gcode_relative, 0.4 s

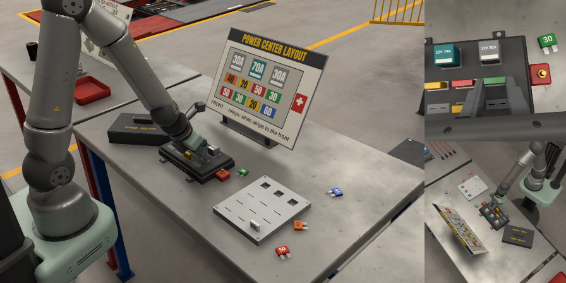R 444 -132 60, 49 -11 -86, -23 -97 0, 28. Base. Camera -341 -796 767, 66 52 -54, 59 -80 -5

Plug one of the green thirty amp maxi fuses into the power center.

G91 G1 X-0.2 Y-0.1 Z-11.2 A-0.1 B0.2 C0.1 S1.1
